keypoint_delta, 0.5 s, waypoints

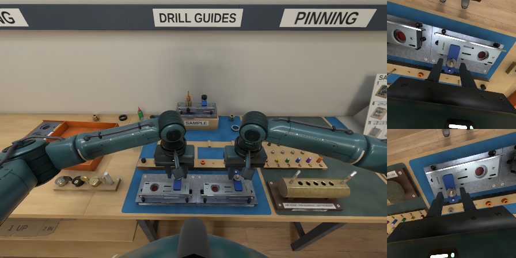R 146 462 295, 0 100 0, -100 0 0, 40. L -53 461 298, 0 100 1, -100 0 1, 40. Base. Head 0 41. Camera 545, 0 66 75, 100 0 0

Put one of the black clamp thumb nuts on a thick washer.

R510393528498500516502500487 L467398515491498502490502518 B500500500 E499499
